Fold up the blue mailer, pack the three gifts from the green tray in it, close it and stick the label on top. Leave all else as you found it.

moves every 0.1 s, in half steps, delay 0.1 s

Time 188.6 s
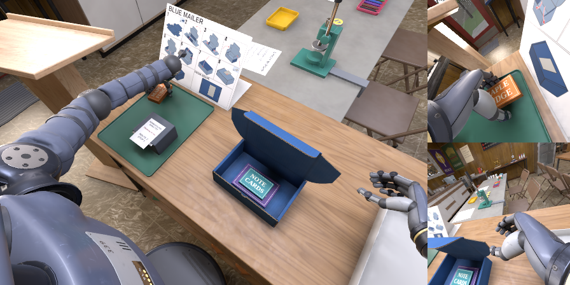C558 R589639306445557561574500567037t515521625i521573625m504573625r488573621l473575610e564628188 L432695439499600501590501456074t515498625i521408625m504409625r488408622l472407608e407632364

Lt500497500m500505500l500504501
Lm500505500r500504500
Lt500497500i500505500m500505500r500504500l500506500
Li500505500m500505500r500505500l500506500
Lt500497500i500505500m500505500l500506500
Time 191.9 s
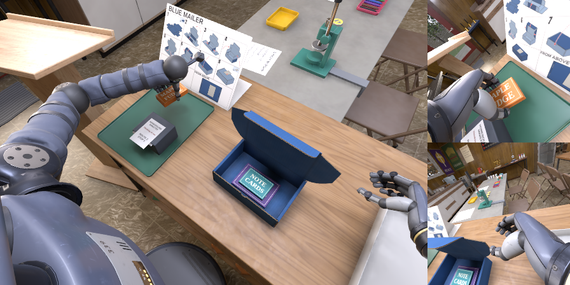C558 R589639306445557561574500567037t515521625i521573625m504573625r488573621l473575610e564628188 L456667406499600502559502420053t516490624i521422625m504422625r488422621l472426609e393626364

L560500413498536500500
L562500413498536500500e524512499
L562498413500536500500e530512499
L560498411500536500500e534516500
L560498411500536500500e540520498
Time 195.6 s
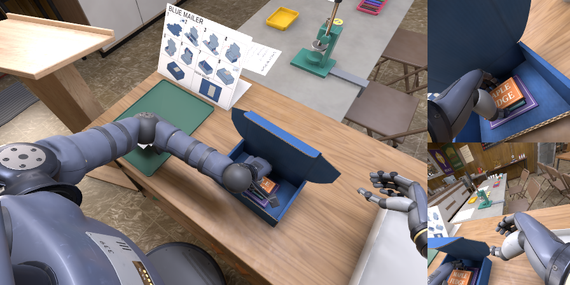C558 R589639306445557561574500567037t515521625i521573625m504573625r488573621l473575610e564628188 L530688329501600501436502423055t516492625i521422626m504422625r487422622l472426609e444643351

Lt500502500i500497500m500497500r500497500l500497500
Lt500502500i500496500m500495500r500495500l500495500
Lt500506500i500490500m500490500r500490500l500489500
Lt500506500i500489500m500490500r500489500l500484499
Lt500503500i500492500
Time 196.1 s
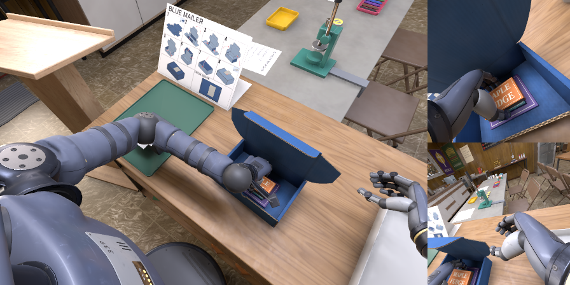C558 R589639306445557561574500567037t515521625i521573625m504573625r488573621l473575610e564628188 L530688329501600501436502423071t516498625i521412626m504412625r487412622l472413609e444642351

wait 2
Lm500499500
hold
L498480500
L498442498
L498412498
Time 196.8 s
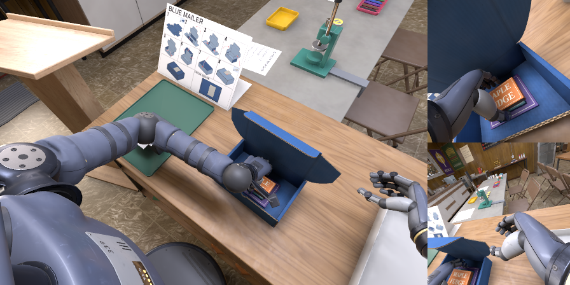C558 R589639306445557561574500567037t515521625i521573625m504573625r488573621l473575610e564628188 L530685329501600501436502423075t515498624i521409626m504409625r487408622l473407608e444641352

L498402498e521460517
L498426498
L498464498
hold
hold
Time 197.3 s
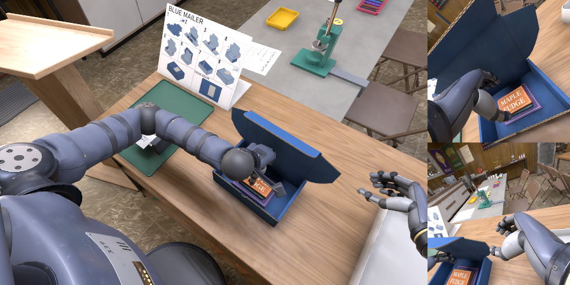C558 R589639306445557561574500567037t515521625i521573625m504573625r488573621l473575610e564628188 L530668328501600501436502423075t516498624i521409626m504409625r487408622l473407608e447635354

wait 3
Lt499501500i500497500m500499500r500501500
Lt499505500i501493500m501495500r500517497l501507502
Lt500510499i502491500m502490500r501543479l504534499
Lt500512498i502491499m502487500r502547459l507552478
Li502494499m502490500r502532450l505544456
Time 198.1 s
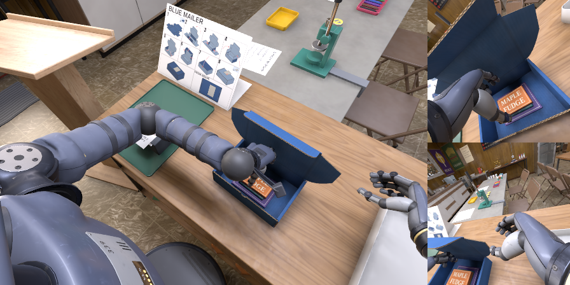C558 R589639306445557561574500567037t515521625i521573625m504573625r488573621l473575610e564628188 L530668328501600501436502423093t515507624i523399626m505399625r488449602l476442607e447635354

Lt500505499i501495499r502511465l502519453
Lr501502484l500502474
Lm500499500
Lr500500498l501500498
hold
Rt500498500i500503501m500501500
Rt500489501i501513502m500508501r500490496l500497499 Ll500500498
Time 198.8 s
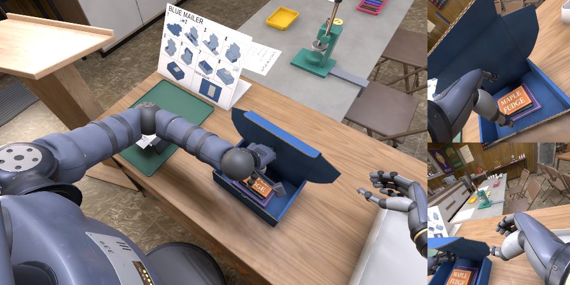C558 R589639306445557561574500567037t515521625i521573625m504573625r488573621l473575610e564628188 L530668328501600501436502423096t515512623i524394624m506394626r490460566l479461561e447635354

Rt500477501i502525501m501520502r501476482l503480492
Rt500471499i502527499m502528501r502467458l506468476
Rt501477497m502526499r502477452l506470459
Ri501510497r501491464l504483462
hold
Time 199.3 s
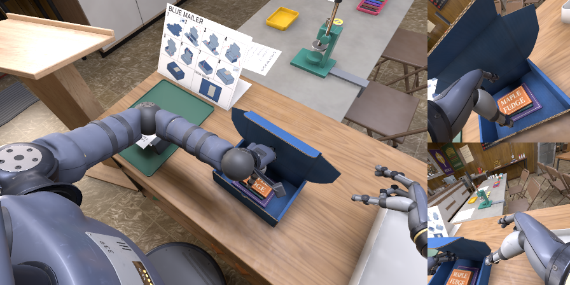C558 R589639306445557561574500567096t515491624i523601626m506603626r490539576l479540578e564628188 L530668328501600501436502423096t515512623i524394624m506394626r490460566l479461560e447635354

Rr500501496l500500492
Rr500500499l500500498
Rl500500498
Rt500503501i500497501m500496500r500500499l500501496 L498498504t500492502i500503501m500503500
Rt500511502i500488501m500488500 L473486523492498490500t500483502i500511501m500512500
Rt500511501 L444470545483496479500t500483501i500511501
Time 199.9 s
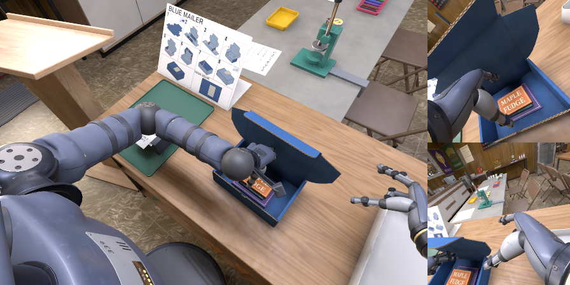C558 R589639306445557561574500567096t515488623i523604625m506606626r490540567l479538562e564628188 L529668328501600501436502423096t515511623i524395625m506394625r490460566l479461560e447635354

Rt500512500i500491499m500489499 L427464561477496473500t500488500i500511500m500511500
Rt499510500i501493499m500488500 L423464562477496471500t500490500i500510500m500512500e358486541
Rt499511500i501490500m500488500 L425464561479496471500t500486500i500511500m500512500
Rt500513500i500488500m500488500 L429464559479496473500t500485500i500511500m500512500
Rt500511500i500488500m500488500 L435466563477496473500t500488500i500511500m500512500
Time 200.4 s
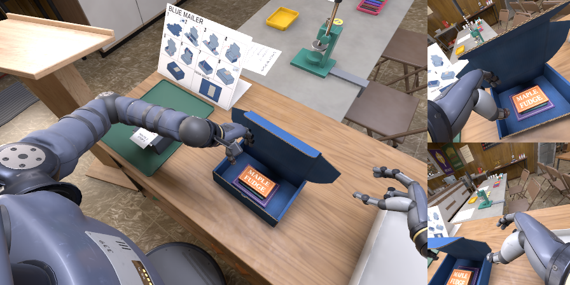C558 R588639306445557561574500567063t515507625i524585626m506585625r490540566l478539559e564628188 L511658343527595483440503420056t515486625i524415626m506415626r490460566l479461560e407632364

Rt500510500i500488500m500488500 L443466567477496473500t500497500i500512500m500512500
Rt500509500i500495500m500493500 L455470570477496473500t500498500i500507500m500506500
Rt500508500i500494500m500495500 L469472573477496473500t500498500i500506500m500506500
R494508508t500503500m500497500 L482474575479496473500t500495499i500503499m500503499
R485516515t500499500i500498500m500499500 L490474578479496473500t500499500i500503500m500503500
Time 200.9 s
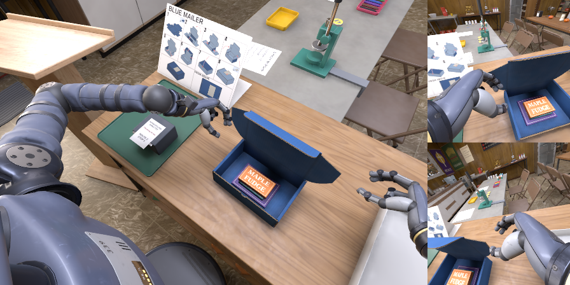C558 R588639306445557561574500567037t515521625i524573626m506572625r490540566l478539559e564628188 L500650359548582468443502418036t515478625i524427626m506427626r490460566l479461560e382622362

R481520519t500505499i500496499m500496499r500500499 L494476580479494473500t500494499i500505499m500504499r500500499l500499499
R481518521t500502500i500500499m500499500r500501500 L496476578479494473500t500501500i500501500m500501500r500501500l500499500
R481518519i500501500 L509492555483496477500i500499500r500500501e496496500
R481518517i500502500r500500501 L523508527489498485500m500498500r500500501e514510505
R489512512 L524512507494498492500i500499500
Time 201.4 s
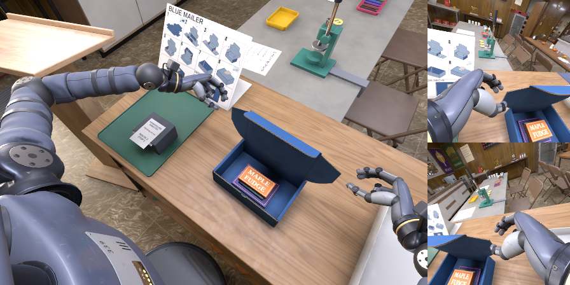C558 R583644311445557561574500567031t515524625i524570625m506569625r490541566l478539559e564631191 L500644378568560457447500415030t515476624i524431625m506431625r490460566l478461560e376617361

R496506506 L514506501
hold
hold
L498500500
hold
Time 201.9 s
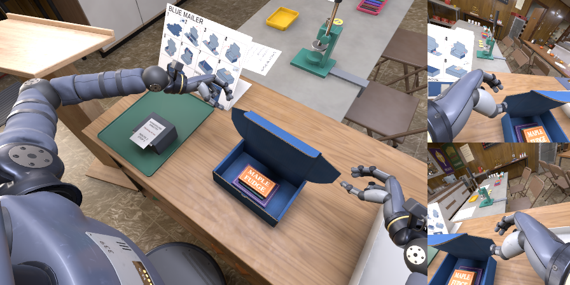C558 R582645312445557561574500567031t515524625i524570625m506569625r490540566l478539559e564632192 L502645378570557457447500415031t515477624i524430625m506430625r490460567l478460560e377618361

R498502502 L502502498
R487512513 L515514489
R475526527 L529526479
R468534535 L539534474
R468534535 L539532474
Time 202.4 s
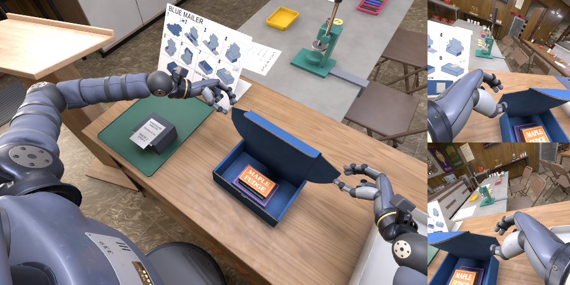C558 R578650317445557561574500567031t515524625i524570625m506569625r490540566l478539559e563635195 L507650375570558457447500415031t515477624i524430625m506430625r490460567l478460560e382624361

R479522521 L525522483
R492506508
L500498498
hold
R500500500t500505500i500498501m500497500 L500500500t500497500i500503500m500503500
